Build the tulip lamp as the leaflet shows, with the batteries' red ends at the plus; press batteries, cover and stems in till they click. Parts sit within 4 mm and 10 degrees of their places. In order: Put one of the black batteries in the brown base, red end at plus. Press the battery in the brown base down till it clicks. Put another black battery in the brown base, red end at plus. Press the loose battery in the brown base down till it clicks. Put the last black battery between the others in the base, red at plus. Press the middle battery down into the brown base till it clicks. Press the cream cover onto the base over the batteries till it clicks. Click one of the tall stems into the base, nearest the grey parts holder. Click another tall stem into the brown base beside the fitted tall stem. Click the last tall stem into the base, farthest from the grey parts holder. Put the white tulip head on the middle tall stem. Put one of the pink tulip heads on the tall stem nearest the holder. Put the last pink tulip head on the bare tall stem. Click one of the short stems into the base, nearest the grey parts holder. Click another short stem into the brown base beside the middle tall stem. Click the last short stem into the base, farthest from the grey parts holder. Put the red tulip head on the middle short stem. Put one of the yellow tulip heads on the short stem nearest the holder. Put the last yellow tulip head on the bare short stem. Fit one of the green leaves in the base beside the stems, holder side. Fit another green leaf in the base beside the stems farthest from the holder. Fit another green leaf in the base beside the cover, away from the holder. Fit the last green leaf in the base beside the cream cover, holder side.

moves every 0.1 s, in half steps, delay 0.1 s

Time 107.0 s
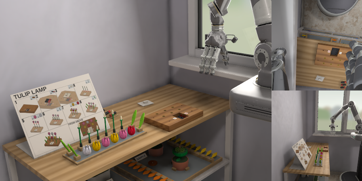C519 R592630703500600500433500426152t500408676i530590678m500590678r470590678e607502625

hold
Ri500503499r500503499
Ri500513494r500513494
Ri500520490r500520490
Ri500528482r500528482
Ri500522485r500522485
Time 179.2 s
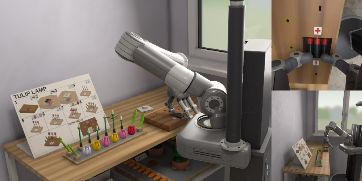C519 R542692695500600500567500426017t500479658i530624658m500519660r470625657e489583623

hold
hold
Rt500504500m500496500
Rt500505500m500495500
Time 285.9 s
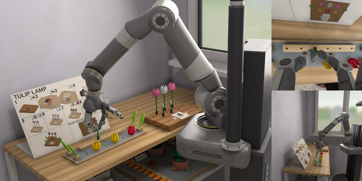C519 R445677646494597522575489566003t500485676i530620661m500512678r470620661e521551599

R507462502t500508497i500496503m500490496r500493506
R539460513i500496503m500489495r500492506
R575466527t500508497i500493505m500487495r500492505
R593470536t500509496i500492505m500486494r500496503
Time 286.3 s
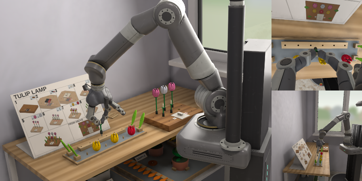C519 R453669649494597522575490566002t500486676i530615665m500512678r470611668e532545601

R600476538i500493505m500485494r500495503
R603482539499500498500t500510496i500492505m500484493r500494504
R601484540t500511495i500492505m500483492r500495503
R602484541r500495503
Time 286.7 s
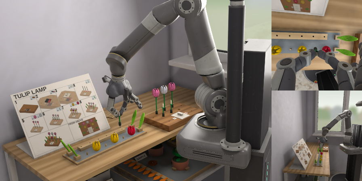C519 R473665657493597522575490566002t500486676i530607671m500511678r470606671e547541605

R601486543i500495503r500496502
R600490545499500496500i500496502r500496502
R598492549
R593494556i500497501r500496502
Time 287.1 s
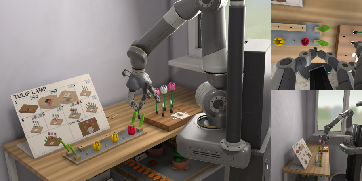C519 R498662668494598521574490566001t500487675i530600674m500511678r470601674e571539611

R591496562
R587498568i500497501r500496501
R584498570i500497501r500497501e530504503
R582498574e516502505
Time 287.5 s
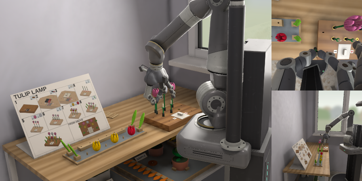C519 R516662681495598521574490566001t500487675i530597675m500511678r470597675e579539611

R579500576i500498501r500498501e501500504
R576502580e483498507
R571502579e458496511
R557504570e425492506
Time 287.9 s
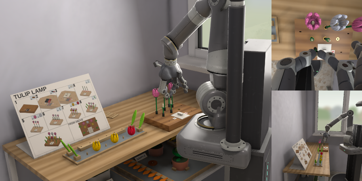C519 R535662700494598520574490566001t500487675i530594676m500511678r470595676e578539614

R541504559504502499500e391496501
R533502555e375504505
R533506558503500500500e378514523
R529514560e396524541
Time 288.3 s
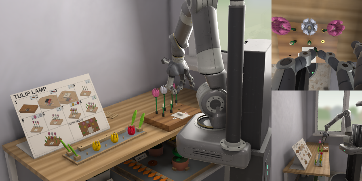C519 R542663711495597522575489566001t500487675i530594677m500511678r470595676e559539614

R521518552e426524545
R510520527503500500500e461514528
R502516506
R499508496
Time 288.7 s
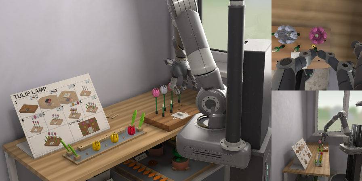C519 R546667720494597523575489566001t500487675i530594677m500511678r470595676e541544623

hold
hold
hold
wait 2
R498498501
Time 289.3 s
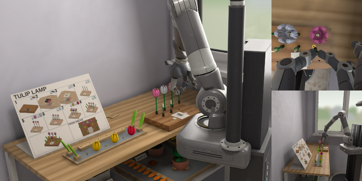C519 R546667719494597523575489566001t500487675i530594677m500511678r470595676e541544623

hold
hold
R500510500497500502500
R500520500496500505500
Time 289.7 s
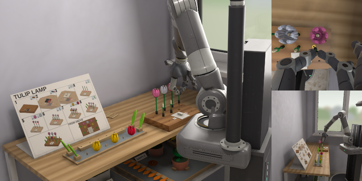C519 R546668719493597522575490566001t500487675i530594677m500511678r470595676e541544624

R500522500498500504500
R502516499
R502510499
R500508500
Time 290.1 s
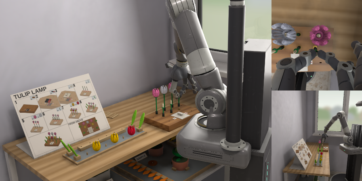C519 R546672719492597521575492566001t500487675i530594677m500511678r470595676e540545627

R500508500
R500510500
hold
hold
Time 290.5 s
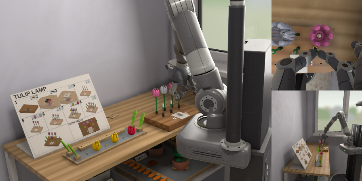C519 R546674720492597521575492566001t500487675i530594677m500511678r470595676e539546628

hold
R499508498t500513494m500480490
R500518500t500514494m500479490
R500524500
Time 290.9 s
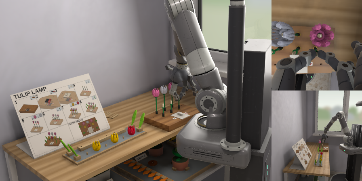C519 R546675719492597521575492566001t500487675i530594677m500511678r470595676e539546628

R501522502
R500522500
R500518500
R502506499
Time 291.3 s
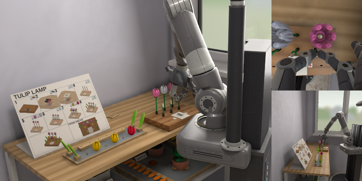C519 R546676720491597522575492566001t500487675i530594677m500511677r470594676e538547630

R500494497
R500494497
R502494499
Rm500478489
hold
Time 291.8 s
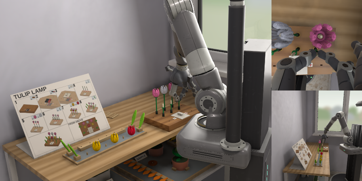C519 R546676720492597521575492566001t500487675i530594677m500511678r470594676e539546629

Rt500510496m500483493
R500498500t500503499m500494498
R500500500t500499500m500501500
Rt500498500m500502500
Rt500497500m500503500
Rt500496499m500504499
R499496498t500495500i500515492m500505500r500515492
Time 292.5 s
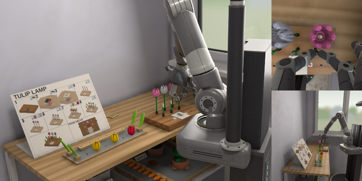C519 R546676720492597521575492566008t500483676i530594677m500515678r470594676e539546629

R499476498i500520489r500517491
R502458499i500523485r500517490
R502468499i500516489r500516489e523490483
Ri500511491r500514490e523492498
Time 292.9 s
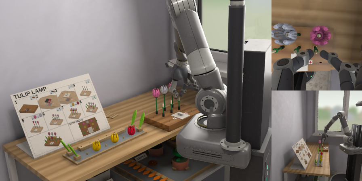C519 R546670719492597521575492566015t500480676i530615665m500518678r470611667e541545626

R500500503i500506495r500510492e525494504
Ri500502498r500505496e525496504
Ri500505496r500503498e524496502
Re524496502
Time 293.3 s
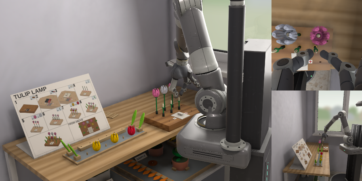C519 R546669719492597521575492566015t500480676i530621660m500518678r470623658e548543626

Re522496503
Ri500501499e520496503
Re518498501
Re518498501
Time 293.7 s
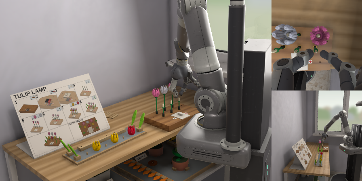C519 R546669719492597521575492566015t500480676i530625657m500518678r470624658e552542626

hold
Re515498504
hold
Re517498503
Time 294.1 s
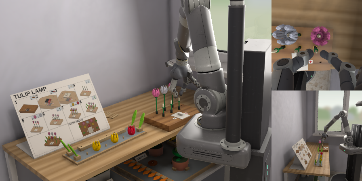C519 R546669720492597521575492566015t500480676i530625657m500518678r470624658e555542627

hold
Re514500502
hold
Re514500502
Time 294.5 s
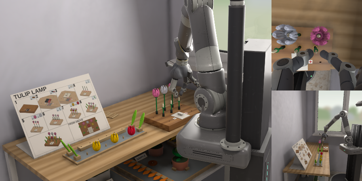C519 R546670720492597521575492566015t500480676i530625657m500518678r470624658e558541627

hold
Re514500502
hold
R500498497t500497500m500502500e513498501
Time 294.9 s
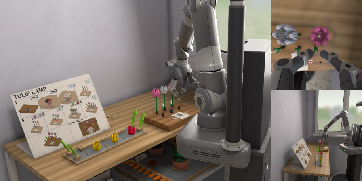C519 R546670720492597521575492566015t500480676i530625657m500518678r470624658e561541627

R494482475501488502500t500489500m500511500e521492472
R490464446502472503500t500486500m500514500
R484460427502464503500
R481468427502464503500
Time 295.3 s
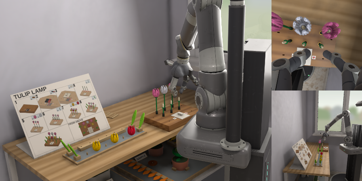C519 R544664711487597521565492576035t500470676i530625657m500529678r470624658e565540620

R481478430502464503500
R478482429501464504500
R475484432501464504500
R471490440500462503500
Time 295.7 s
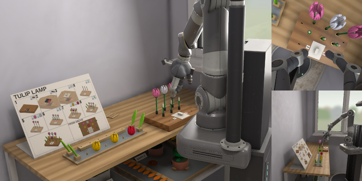C519 R539659694479596519539491592044t500466676i530625657m500532678r470624658e571538600

R469494444498462504500
R465496449499464506500
R465496449499464506500
R463498450498464504500
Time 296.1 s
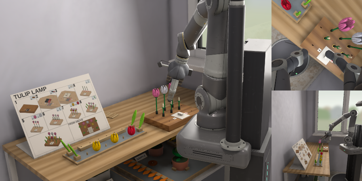C519 R531658681471595512511491599044t500465676i530625657m500533678r470624658e574539593

R463502453498464504500
R462504456498464504500
R462504458498464504500
R460508462498464504500
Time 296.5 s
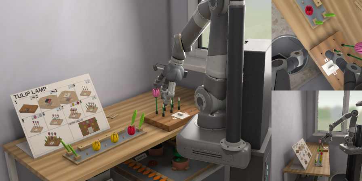C519 R524658672468595504487492599044t500465676i530625657m500533678r470624658e576539592

R457512472498464504500
R457516482496464505500
R455518489496464505500
R454520494496464505500
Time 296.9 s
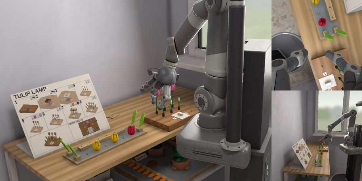C519 R513661666465593491456492590044t500465676i530625657m500533678r470624658e572538601

R455522496495464504500
R453522497495464504500
R453522497498464504500
R453522497498466504500
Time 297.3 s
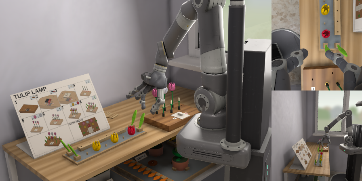C519 R502666665468592479433494574044t500465676i530625657m500533678r470624658e562539614

R453522497495464504500
R452524498495464504500
R452524498497466502500
R453524497497464502500
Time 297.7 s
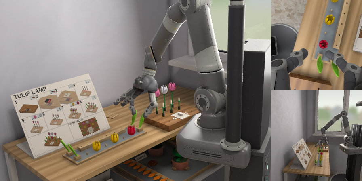C519 R493671664473591469417494555044t500465676i530625657m500533678r470624658e554541623

R456530498497466502500e458524554
R459536498497470502500
R473532500497482502500
R490524500
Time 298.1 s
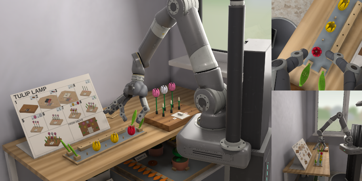C519 R483679663481589460406495533044t500465676i530625657m500533678r470624658e541548637

R500514500501500502500
hold
hold
hold
hold
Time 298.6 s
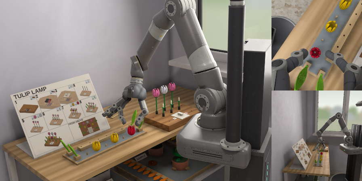C519 R483681663481590460406494532044t500465676i530625657m500533678r470624658e541548637

hold
R500518500
R500534497499500498500
R499540498
R500536500t500504500m500496500
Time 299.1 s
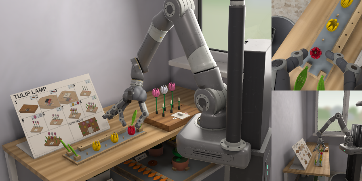C519 R483684663481589460406495532044t500465676i530625657m500533678r470624658e539550640

R502524499t500505500m500495500
R500514500t500505500m500495500
R500506500t500505500m500495500
R500502500t500505500m500495500
